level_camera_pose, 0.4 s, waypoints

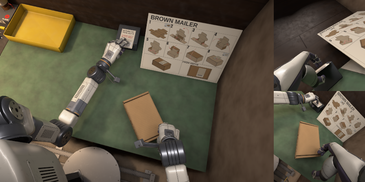R 105 827 76, -4 97 -23, 17 24 96, 60, tips 15 9 124, 24 84 125, 6 84 125, -10 40 66, -21 39 59. L -57 914 571, 46 55 70, -30 84 -46, 34, tips 15 -22 124, 24 -71 126, 6 -71 125, -10 -41 66, -21 -39 60. Base. Camera 1871, 1 94 33, 100 -1 0
R526707269496597477517524596060t500500500i500500500m500500500r500500500l500500500 L486729393546555570470584454034t500500500i500500500m500500500r500500500l500500500 B500500500

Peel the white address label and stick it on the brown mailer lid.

R526707269495597477517524596060l501500500 L486729394546555570469584454033t500498500i500503500m500502500r500500499l500501500
